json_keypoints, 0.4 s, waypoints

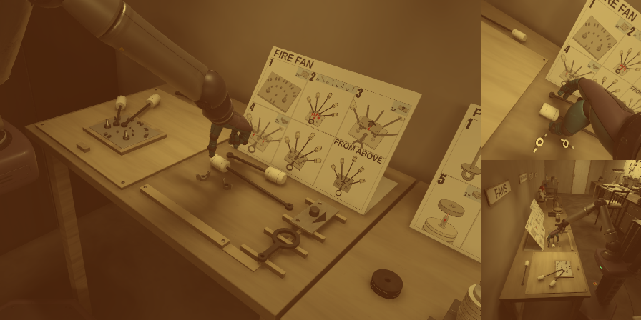R 516 -287 70, 1 18 -98, 100 -3 0, 63, tips 15 8 124, 24 86 126, 6 85 125, -10 40 66, -21 39 59. Base. Camera -189 -896 612, 67 52 -53, 65 -76 7
{"arm": {"points": [515.7, -308.5, 188.2, 475.2, -285.7, 70.1, 557.8, -287.9, 70.2], "thumb": [14.6, 8.1, 124.3], "index": [24.0, 85.9, 125.5], "middle": [5.9, 85.5, 125.4], "ring": [-9.7, 40.1, 65.8], "little": [-21.1, 38.9, 59.2]}, "base": [0.0, 0.0, 0.000]}

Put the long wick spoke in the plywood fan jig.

{"arm": {"points": [516.3, -309.1, 178.2, 475.1, -286.1, 60.3, 558.2, -288.1, 60.2], "index": [23.9, 86.5, 125.7], "middle": [5.9, 85.6, 125.4], "ring": [-9.8, 40.1, 65.5], "little": [-20.8, 38.9, 59.1]}, "base": [0.0, -0.1, 0.000]}
